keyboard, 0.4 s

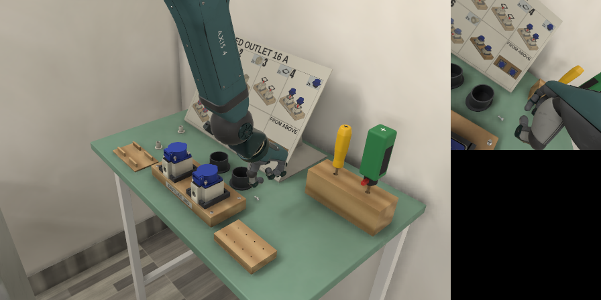R 93 540 710, -4 99 10, 84 -2 54, 5, tips 17 33 106, 18 62 108, 6 44 74. Base. Camera 608, 0 54 84, 100 -1 0

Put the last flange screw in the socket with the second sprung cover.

> a6 f22 w16 i1 q1 x1
